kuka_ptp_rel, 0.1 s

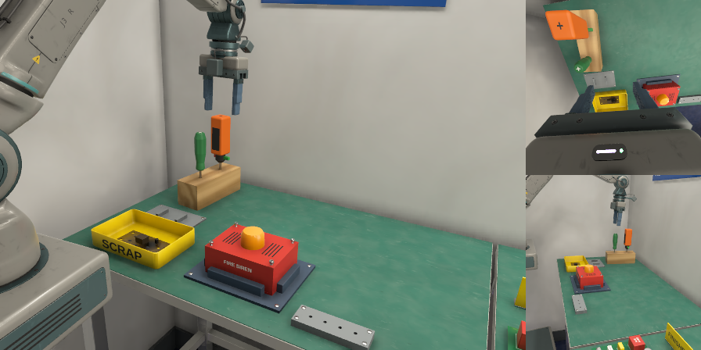R joints 16 35 11 76 -6 72 4, 627 -87 277, -5 1 -100, -15 -99 0, 70. Torso joints 548. Base. Camera -272 -551 486, 87 34 -35, 38 -93 4

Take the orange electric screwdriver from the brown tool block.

PTP_REL {A1 -1.83, A2 2.22, A3 -0.05, A4 -4.47, A5 -0.20, A6 1.49, A7 1.73}
